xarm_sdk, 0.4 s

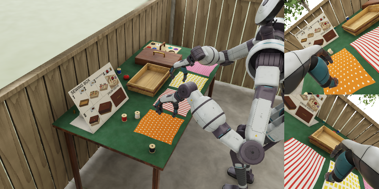R 624 -2 110, 0 0 -100, 100 -4 0, 65, tips 22 15 153, 30 100 154, 6 101 154. L 540 422 120, 0 1 -100, -100 3 0, 63, tips 22 -16 153, 30 -98 155, 6 -101 154. Base. Camera 118 1625 1158, 36 -73 -58, -89 -45 1
right.set_servo_cartesian([623.8, -2.4, 110.1, -180.0, 0.3, 87.9])
right.set_gripper_position(465)
right.move_thumb(21.7, 15.2, 153.4)
right.move_index(29.6, 100.0, 154.5)
right.move_middle(6.0, 101.3, 154.5)
left.set_servo_cartesian([540.1, 422.0, 119.8, 179.9, 0.3, -91.6])
left.set_gripper_position(452)
left.move_thumb(21.8, -16.0, 153.2)
left.move_index(29.5, -97.9, 154.9)
left.move_middle(6.0, -101.5, 154.4)
base.move(0.0, 0.0, 0.0)

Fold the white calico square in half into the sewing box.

right.set_servo_cartesian([605.6, 10.8, 90.6, -179.5, 0.5, 87.4])
right.set_gripper_position(374)
right.move_thumb(21.8, 21.0, 153.4)
right.move_index(29.5, 93.4, 154.5)
right.move_middle(6.0, 93.5, 154.5)
left.set_servo_cartesian([560.5, 358.8, 106.7, 180.0, 0.0, -92.2])
left.set_gripper_position(372)
left.move_thumb(21.2, -21.4, 153.2)
left.move_index(29.5, -93.9, 154.9)
left.move_middle(6.0, -93.5, 154.5)
